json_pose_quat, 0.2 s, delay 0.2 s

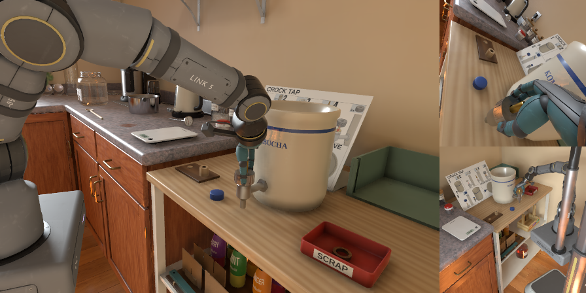R 530 17 957, 0 0 -100, 56 83 0, 38, tips 12 14 104, 21 65 105, 5 65 105. Base. Camera 257 -519 1203, 35 89 -28, 93 -35 3
{"arm": {"position": [0.530, 0.017, 0.957], "rotation": [0.002, 0.294, 0.956, -0.002], "gripper": 0.038, "thumb": [0.012, 0.014, 0.104], "index": [0.021, 0.065, 0.105], "middle": [0.005, 0.065, 0.105]}, "base": [0.000, 0.000, 0.000]}

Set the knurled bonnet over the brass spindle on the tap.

{"arm": {"position": [0.530, 0.017, 0.955], "rotation": [-0.001, 0.662, 0.749, -0.004], "gripper": 0.023, "thumb": [0.016, 0.041, 0.097], "index": [0.019, 0.051, 0.102], "middle": [0.004, 0.052, 0.101]}}
